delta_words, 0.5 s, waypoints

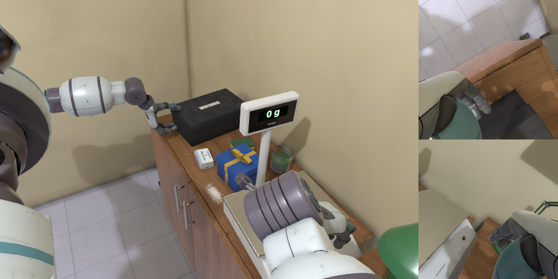R 189 543 328, 0 100 0, 89 0 45, 119, tips 21 -14 152, 30 130 154, 6 130 155. L -166 734 1103, 79 37 48, 32 -93 19, 68, tips 21 -14 153, 30 -102 155, 6 -102 154. Camera 1644, -1 62 79, 100 1 0

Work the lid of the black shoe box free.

R right 0 L right 5 down 3 tipaway 0 close 1t500500500i500500500m500500500
